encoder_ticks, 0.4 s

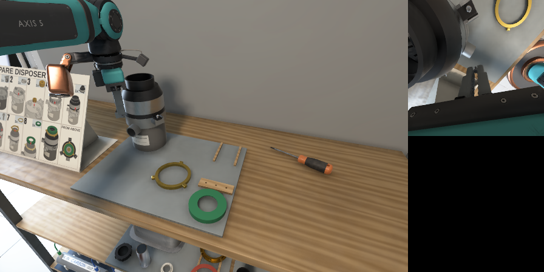R joints -2 5 88 0 87 -130, 713 23 194, 0 -1 -100, -74 -67 1, 8. Base. Camera 257 -358 461, 80 23 -55, 28 -96 0
2023,2109,3049,2043,3034,570,8,0,0,2048

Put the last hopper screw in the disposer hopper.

1953,2181,2921,2046,3087,629,0,0,0,2048
